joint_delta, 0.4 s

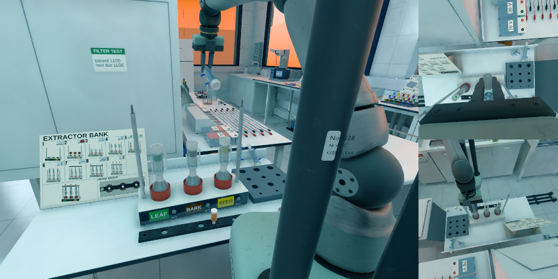R joints -29 25 -1 64 -2 76 12, 586 283 531, 25 8 -97, 28 -96 0, 16. Torso joints 568. Base. Camera -281 272 569, 93 0 -36, 0 -100 1

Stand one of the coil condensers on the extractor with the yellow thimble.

R401355437701376445858484 B500500500
